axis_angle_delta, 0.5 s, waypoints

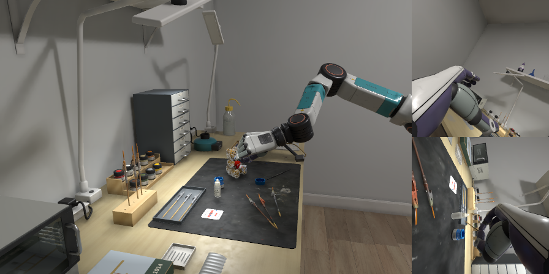R 716 -418 101, 30 -66 -68, 95 15 28, 0, tips 17 41 102, 20 51 102, 7 33 70, -8 29 64, -17 31 57. L 563 69 353, 50 -86 -11, -81 -41 -41, 93, tips 15 10 122, 21 -103 119, 4 -105 123, -13 -106 119, -28 -101 98. Camera 1251 388 440, -44 -86 -25, -89 46 -3

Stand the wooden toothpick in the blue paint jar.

right position: 2.8 -1.7 0.0; rotation: -0.51 0.17 0.84 21.2; thumb: 0.1 0.6 -0.3; index: 0.1 -0.6 -0.5; middle: 0.0 0.0 0.0; ring: 0.0 0.0 -0.1; little: 0.1 0.0 0.1
left position: 0.0 0.1 0.0
